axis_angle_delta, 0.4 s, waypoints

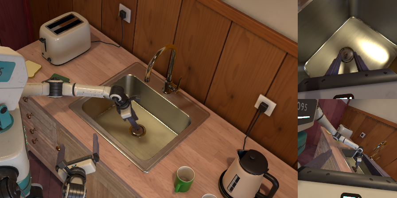R 341 -64 1120, 24 94 -24, 91 -14 38, 128. L 688 195 819, 42 -9 -90, -21 -98 0, 50. Camera 195 -919 2351, 30 61 -74, 94 -32 11

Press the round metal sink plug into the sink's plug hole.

right position: 0.0 0.0 0.0
left position: -5.5 -1.3 5.0; rotation: -0.14 -0.99 0.03 2.1
